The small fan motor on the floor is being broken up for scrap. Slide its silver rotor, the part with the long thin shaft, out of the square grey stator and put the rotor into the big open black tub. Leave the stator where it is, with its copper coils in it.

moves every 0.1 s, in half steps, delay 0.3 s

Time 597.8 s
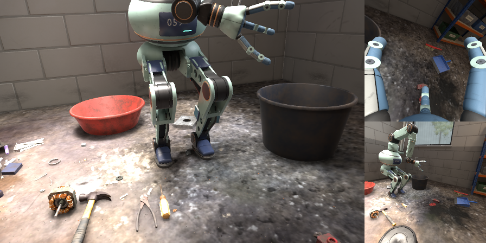C521 R559507432594531484482501402142t500418647i571541647m429541647e505401427

hold
R500506500
R500520498e501520494
R500536498e503538492
R500544500e503544490
R500540500e503544490
R500534500e501536492
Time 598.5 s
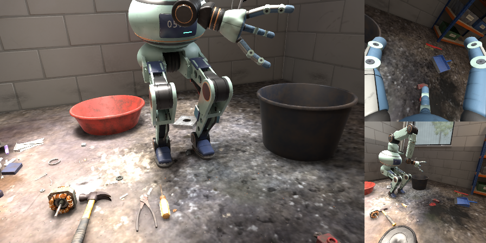C521 R559511432594531484482501402142t500418647i571541647m429541647e505404426

R500526500e498526496
R500514502
hold
hold
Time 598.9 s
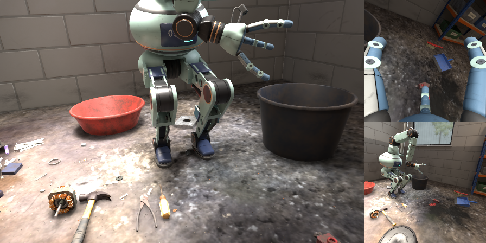C521 R559519432594531484482501402142t500418647i571541647m429541647e506414424

hold
hold
R479510492499498506500
R453522482501498512500
R430532474501496516500
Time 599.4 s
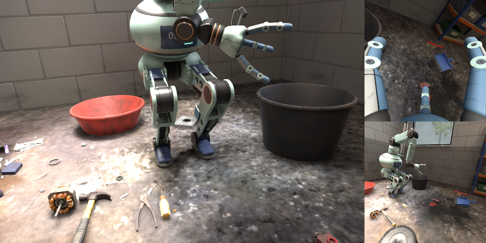C521 R559520432594531484482501402142t500418647i571541647m429541647e506415424

R416542471500496520500
R410546474502496522500
R406546474502496522500
R404548478502494524500
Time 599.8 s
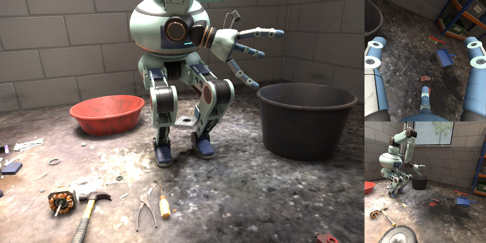C521 R548526428591540486485499401142t500418647i571541647m429541647e494414423

R407548482502494524500
R409546484502496524500
R405546488502496524500
R406546492502496522500
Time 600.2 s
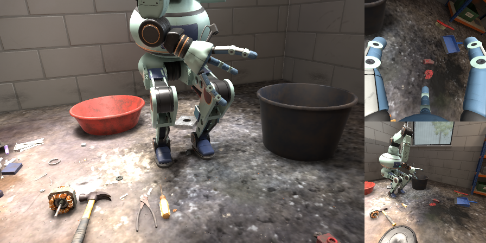C521 R529535423584553489488498401142t500418647i571541647m429541647e483415423

R406548496500496522500
R406548500500496524500
R407548502502494524500
R407546504502494524500
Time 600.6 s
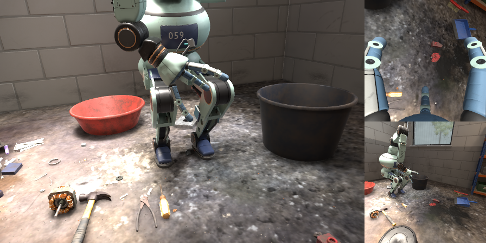C521 R508546421575566493492498400142t500418647i571541647m429541647e471417424

R405548510502496524500
R407548512502496524500
R408548516502496524500
R410546518500496524500
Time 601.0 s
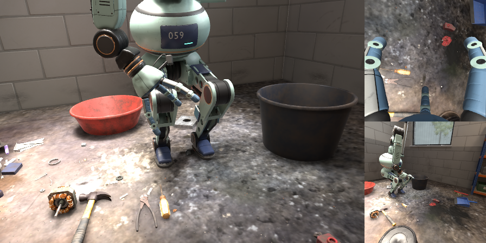C521 R485558422561579496497497400142t500418647i571541647m429541647e459422427

R410548522500494524500
R408548524502494524500
R409548528502496522500
R409548532502496524500
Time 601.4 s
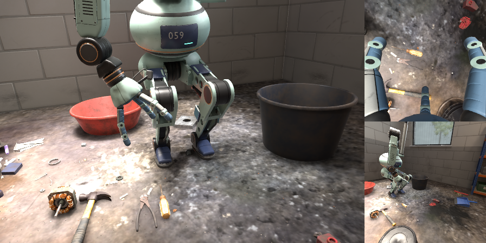C521 R464569425547588498501497400142t500418647i571541647m429541647e450428430

R413548533502496524500
R415548535502496524500
R416548539502494524500
R416548541502494524500
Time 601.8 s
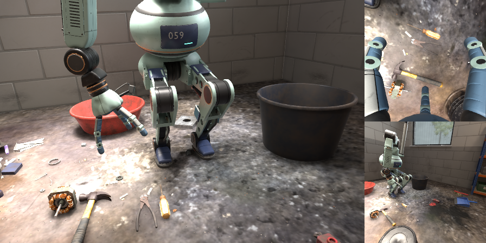C521 R446579431533594501504499400142t500418647i571541647m429541647e444434434

R416548543502496524500
R416548545500496524500
R420548545500496522500
R419552549502494524500
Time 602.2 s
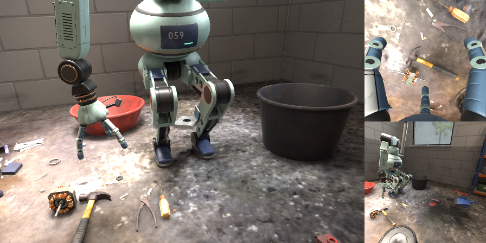C521 R427589439517599503508501400142t500418647i571541647m429541647e436442439

R422552547502494524500
R432546544502496520500
R447538534501498516500
R462530525501498512500
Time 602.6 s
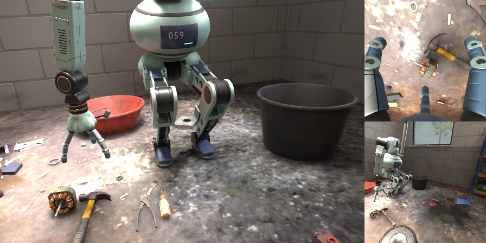C521 R406602451498600503512504401142t500418647i571541647m429541647e428455449

R475522516501498510500
R485510507
hold
hold
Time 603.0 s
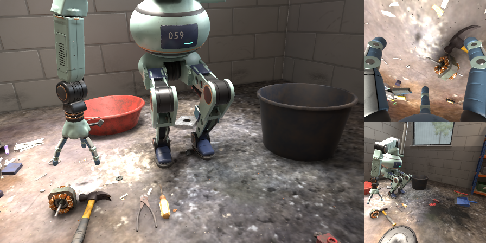C521 R396609458488599504514506401142t500418647i571541647m429541647e426462454

hold
hold
R504516500
R506532501
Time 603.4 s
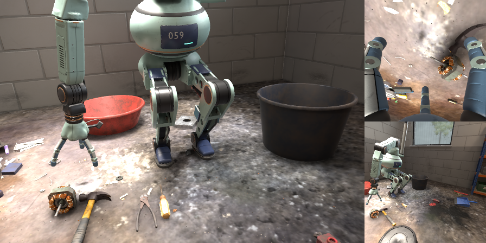C521 R394610459486599504514506401142t500418647i571541647m429541647e426463455

R508546501
R506556499498500498500
R506562497
R502562496
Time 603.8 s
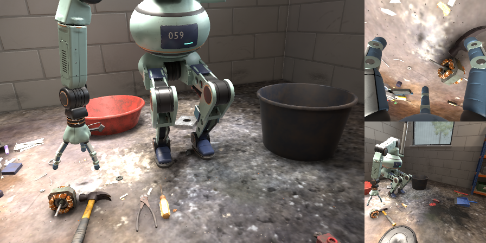C521 R395615459485599504514506401142t500418647i571541647m429541647e427467456

R500554498
R500544498
R500532498
R500522500
